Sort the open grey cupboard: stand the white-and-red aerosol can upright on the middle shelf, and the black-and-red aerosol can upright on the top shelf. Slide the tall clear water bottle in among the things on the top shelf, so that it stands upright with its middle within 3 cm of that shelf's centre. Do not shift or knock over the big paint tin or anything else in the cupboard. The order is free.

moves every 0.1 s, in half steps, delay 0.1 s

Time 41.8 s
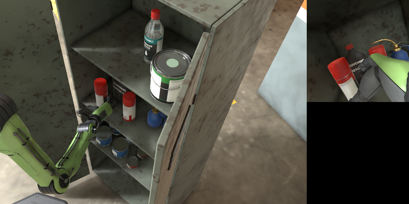C552 R450800489469548582590487541096t515487623i521606624m504607626r488607622e422765372

hold
hold
R506512508500506508500t500504501i500493501m500496499r500496500
R513524519501512518500t500505501m500495499r500495500
R508530538503514522500t500505501m500495500r500495500
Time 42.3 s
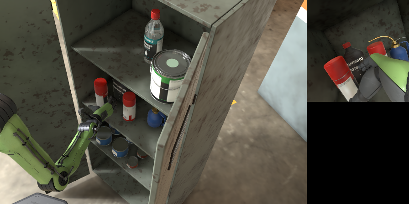C552 R452802491470546583592491538096t515490624i521601625m504604625r488604622e421765375

R501528554507512522500t500506502i500498501m500499501r500496500
R491526561511508515500t500502500i501500500m500497500
R487522559510502507500t500501500m500498500
R488518545508500500500i500501500
R492510529506498498500
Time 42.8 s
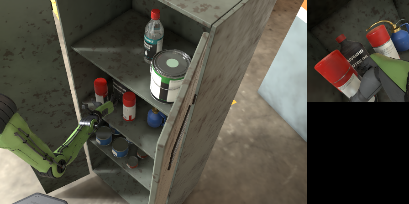C552 R451808503470537588595501531089t515495625i521598625m504599625r488600622e416768388

R495506512
hold
hold
hold
Rt500505500i500496500m500495500r500495500
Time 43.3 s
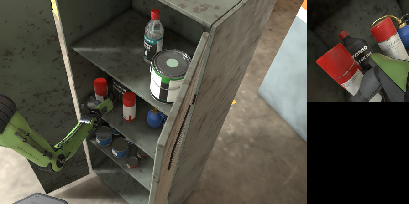C552 R449809507470535589595500532090t515495624i521599626m504599625r488600622e415768393

hold
Rt500504500i500497500m500495500r500496500
Rt500504500i500497500m500495500r500495500
Rt500504500i500497500m500495500
Rt500504500i500497500m500495500r500495500
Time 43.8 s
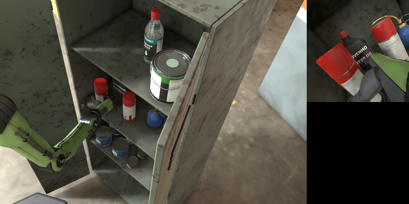C552 R449809507470535589595500532075t515502625i521593626m504591625r488591622e415768393

Rt500504500i500497500m500495500r500495500
Rt500504500i500497500m500495500r500495500
Rt500504500i500497500m500495500r500495500
Rt500504500i500497500m500495500r500495500
Rt500504500i500497500m500501500r500495500
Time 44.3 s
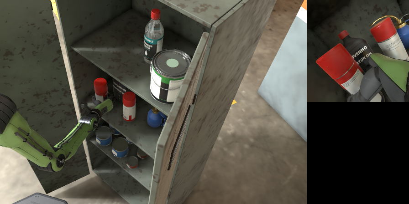C552 R449809507470535589595500532064t515507625i521588626m504584625r488583622e415768393

Rt500499500i500497500m500501500r500499500
Ri500497500r500501500
Ri500497500
Ri500497500
Ri500496500
Ri500496500
Rt500501500i500500499
Rt501518499i500492499m500495499r500498500
Rt502535494i500482497m500490498r500495500
